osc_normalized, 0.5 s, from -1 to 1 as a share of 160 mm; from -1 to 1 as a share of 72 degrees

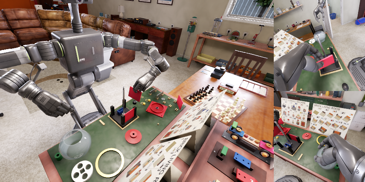R 413 -293 240, -4 55 -84, 100 8 1, 14, tips 15 26 124, 15 68 126, 6 43 74, -10 41 66, -21 39 59. L 490 82 204, -31 -20 -93, -12 98 -17, 0, tips 16 -37 124, 24 -53 125, 7 -52 125, -10 -42 56, -22 -41 51. Base. Camera 918 -409 680, -53 61 -59, 72 69 7

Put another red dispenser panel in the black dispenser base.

[0.000, 0.000, 0.000, 0.000, 0.000, 0.000, 0.69, 0.000, 0.000, 0.000, 0.000, 0.000, 0.000, 0.000, 0.000, 0.000, 0.000, 0.000, 0.000, 0.000, 0.000, 0.000, -0.046, -0.135, -0.077, -0.008, -0.006, -0.082, 1.00, 0.000, 0.000, 0.000, 0.000, 0.000, 0.000, 0.000, 0.000, 0.000, 0.000, 0.000, 0.000, 0.000, 0.000, 0.000, 0.000, 0.000, 0.000]
